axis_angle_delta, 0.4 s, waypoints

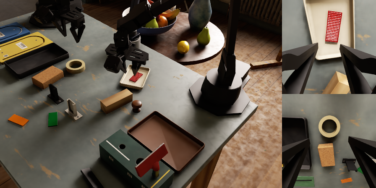R 283 -52 143, -5 0 -100, 2 100 0, 66. L 212 171 49, -19 0 -98, -19 98 4, 37. Camera 847 665 641, -62 -43 -65, -60 80 5

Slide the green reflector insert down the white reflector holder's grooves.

right position: 0.0 0.0 -0.1; rotation: 0.98 0.08 -0.16 0.1
left position: 5.5 -1.7 4.0; rotation: 0.29 -0.55 0.78 12.0; gripper: 3.8
